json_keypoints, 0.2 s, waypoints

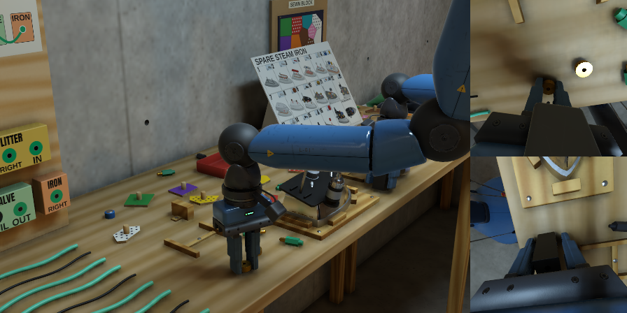R 469 -72 23, -4 23 -97, 98 18 0, 46. L 394 423 18, -1 -1 -100, -21 -98 1, 22. Base. Camera -305 1007 536, 73 -60 -33, -64 -77 -2
{"right": {"points": [473.6, -100.2, 139.9, 436.6, -78.4, 23.1, 501.4, -66.3, 23.5]}, "left": {"points": [395.8, 424.0, 137.7, 390.0, 402.5, 17.9, 398.8, 444.0, 17.5]}, "base": [0.0, 0.0, 0.000]}

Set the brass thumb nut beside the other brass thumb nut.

{"right": {"points": [473.8, -100.0, 140.2, 436.8, -78.2, 23.5, 501.5, -66.1, 23.8]}, "left": {"points": [394.7, 423.1, 135.4, 387.9, 391.7, 15.6, 400.8, 452.8, 15.2]}, "base": [0.0, -0.1, 0.000]}
